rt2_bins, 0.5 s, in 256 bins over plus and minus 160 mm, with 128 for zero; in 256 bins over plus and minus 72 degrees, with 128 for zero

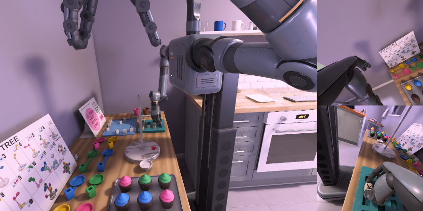R 138 -341 37, -25 6 -97, 48 88 -7, 9, tips 16 28 123, 25 62 125, 6 45 64, -14 43 57. L 391 464 571, 0 0 -100, -100 0 0, 96, tips 17 13 122, 29 -106 123, 6 -107 125, -18 -107 121. Base. Camera 395 752 549, -21 -93 -31, -97 23 -3

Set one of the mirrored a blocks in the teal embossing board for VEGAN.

0 128 128 137 128 128 128 210 129 125 128 129 133 128 128 128 134 128 126 135 128 128 128 128 128 128 0 128 128 128 128 128 128 128 128 128 128 128 128 128 128 128
